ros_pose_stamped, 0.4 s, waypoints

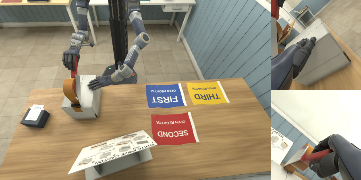R 702 40 1146, 77 23 -60, 55 26 80, 16, tips 16 32 123, 21 64 126, 4 63 125, -12 56 122, -28 58 109. L 661 181 956, 9 -22 -97, -36 90 -23, 30, tips 55 -104 75, 27 -143 97, 4 -154 101, -18 -145 98, -40 -124 84. Base. Camera 1113 524 1745, -53 -13 -84, -29 96 3
right_pose: {position: {x: 0.7018, y: 0.0405, z: 1.1460}, orientation: {x: 0.501, y: 0.741, z: 0.346, w: 0.284}}
right_gripper: {position: 0.0161}
right_thumb: {thumb_x: 0.0162, thumb_y: 0.0324, thumb_z: 0.1233}
right_index: {index_x: 0.0214, index_y: 0.0639, index_z: 0.1261}
right_middle: {middle_x: 0.0036, middle_y: 0.0630, middle_z: 0.1249}
right_ring: {ring_x: -0.0124, ring_y: 0.0561, ring_z: 0.1221}
right_little: {little_x: -0.0280, little_y: 0.0582, little_z: 0.1091}
left_pose: {position: {x: 0.6613, y: 0.1815, z: 0.9560}, orientation: {x: -0.188, y: 0.975, z: -0.115, w: 0.026}}
left_gripper: {position: 0.0299}
left_thumb: {thumb_x: 0.0551, thumb_y: -0.1038, thumb_z: 0.0747}
left_index: {index_x: 0.0266, index_y: -0.1434, index_z: 0.0966}
left_middle: {middle_x: 0.0041, middle_y: -0.1539, middle_z: 0.1011}
left_ring: {ring_x: -0.0176, ring_y: -0.1447, ring_z: 0.0976}
left_little: {little_x: -0.0402, little_y: -0.1239, little_z: 0.0842}
base: {forward: 0.0000, left: 0.0000, turn_left: 0.000}

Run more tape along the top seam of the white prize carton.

right_pose: {position: {x: 0.6878, y: 0.0350, z: 1.1384}, orientation: {x: 0.503, y: 0.744, z: 0.341, w: 0.278}}
right_gripper: {position: 0.0007}
right_thumb: {thumb_x: 0.0206, thumb_y: 0.0629, thumb_z: 0.1097}
right_index: {index_x: 0.0196, index_y: 0.0348, index_z: 0.1129}
right_middle: {middle_x: 0.0041, middle_y: 0.0526, middle_z: 0.1209}
left_pose: {position: {x: 0.6602, y: 0.1833, z: 0.9497}, orientation: {x: -0.187, y: 0.977, z: -0.100, w: 0.021}}
left_gripper: {position: 0.0152}
left_thumb: {thumb_x: 0.0543, thumb_y: -0.1042, thumb_z: 0.0748}
left_index: {index_x: 0.0266, index_y: -0.1434, index_z: 0.0976}
left_middle: {middle_x: 0.0051, middle_y: -0.1432, middle_z: 0.1119}
left_ring: {ring_x: -0.0170, ring_y: -0.1438, ring_z: 0.0987}
left_little: {little_x: -0.0404, little_y: -0.1252, little_z: 0.0831}
base: {forward: -0.0002, left: 0.0000, turn_left: 0.000}
